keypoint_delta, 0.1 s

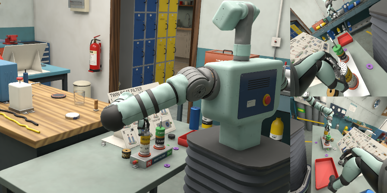R 371 492 1825, 6 91 -42, -99 0 -13, 36, tips 13 6 94, 13 73 95, 5 37 62. L 26 582 1508, 24 97 -11, -40 0 -92, 25, tips 13 -14 91, 13 -65 92, 5 -38 53. Base. Camera 722, 1 26 97, 100 -4 0

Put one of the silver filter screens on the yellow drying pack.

R500500500504500501495500500t500500500i500500499m500500499 L499495500498501496501501505t500502500i500499500m500500500 B500500500
